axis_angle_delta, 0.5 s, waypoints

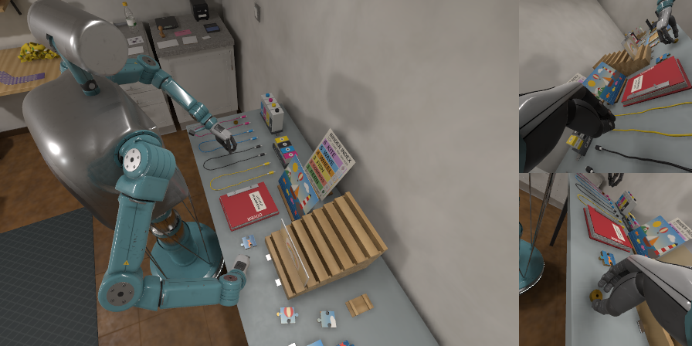R 106 -465 28, 0 0 -100, 88 48 0, 25, tips 15 26 125, 24 66 126, 6 66 125. L 402 -34 122, 11 -36 -93, -27 89 -37, 0, tips 14 -39 124, 21 -48 125, 4 -49 125. Base. Camera -31 -707 1020, 40 44 -80, 75 -67 1

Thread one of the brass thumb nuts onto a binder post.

right position: 0.0 0.0 -1.3; rotation: -0.72 0.69 -0.02 0.1; gripper: 1.1; thumb: 0.1 0.8 -0.2; index: 0.0 -0.7 -0.1; middle: 0.0 -0.5 -0.1
left position: 0.0 0.0 0.0; thumb: 0.1 -0.2 -0.1; index: 0.0 -0.3 0.0; middle: 0.0 0.0 0.0
base: 0.0 0.1 0.0
